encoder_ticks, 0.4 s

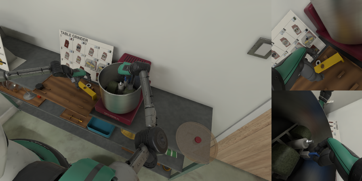R joints 58 21 -44 69 70 -65 -68, 632 -56 202, 43 1 -90, 4 100 3, 2, tips 14 36 124, 25 53 125, 6 54 125, -10 43 56, -22 42 51. L joints 60 55 -74 99 51 -49 34, 540 197 116, 1 -1 -100, -95 31 -1, 66, tips 15 -6 125, 24 -87 125, 6 -87 125, -10 -40 66, -22 -40 59. Torso joints 337. Base. Camera 68 -275 833, 60 16 -78, 34 -94 8
2711,2281,1552,2838,2841,1311,1271,2,14,36,124,25,53,125,6,54,125,-10,43,56,-22,42,51,2732,2673,1206,3175,2623,1491,2432,66,15,-6,125,24,-87,125,6,-87,125,-10,-40,66,-22,-40,59,337,0,0,2048

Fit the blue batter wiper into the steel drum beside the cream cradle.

2699,2277,1550,2823,2841,1324,1256,0,18,61,114,21,41,120,5,43,120,-10,43,55,-22,42,51,2733,2671,1206,3171,2625,1491,2430,66,15,-6,125,24,-88,125,6,-88,125,-10,-40,65,-21,-40,59,336,0,0,2048
